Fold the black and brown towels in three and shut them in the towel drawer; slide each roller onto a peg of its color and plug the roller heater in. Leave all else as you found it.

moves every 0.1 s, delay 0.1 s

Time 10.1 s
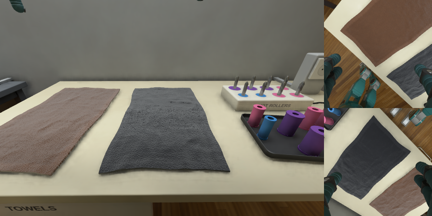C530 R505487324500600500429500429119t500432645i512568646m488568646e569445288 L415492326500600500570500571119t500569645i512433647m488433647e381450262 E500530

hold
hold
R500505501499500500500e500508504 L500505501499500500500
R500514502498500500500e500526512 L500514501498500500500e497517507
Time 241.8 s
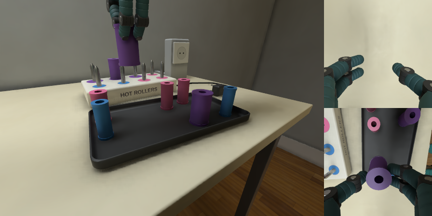C524 R482495322501600500554500416030t500476645i512523646m488523646e551453341 L394501269501600500445500584046t500532646i512469647m488469647e371462200 E467524

R475495527
R474497527
R475499527e480496498
R475500528e480490496
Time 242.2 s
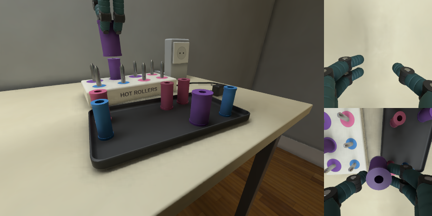C524 R471492334501600500554500416030t500476645i512523646m488523646e541452340 L394500269501600501445500584046t500532646i512469647m488469647e371462201 E467524

R474499528e477492495
R473497528e474495494
R475502528e471501494
R475500529e470500492
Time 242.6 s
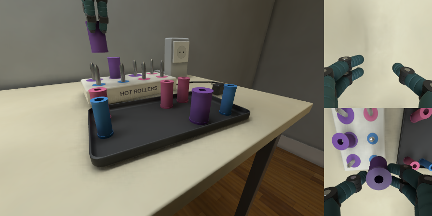C524 R459492347501600500554500416030t500476645i512523646m488523646e530450338 L394500269501600501445500584046t500532646i512469647m488469647e371461201 E467524

R474502528e469500489
R476504526
R484510517
R494515507
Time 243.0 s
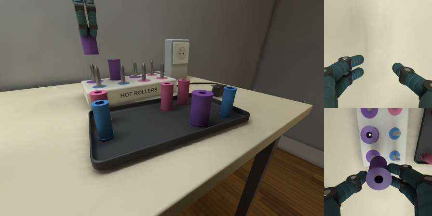C524 R449494358501600500554500416030t500476645i512523646m488523646e517452333 L394501269501600500445500584046t500532646i512469647m488469647e371462200 E467524

R499510502
hold
hold
R500500500
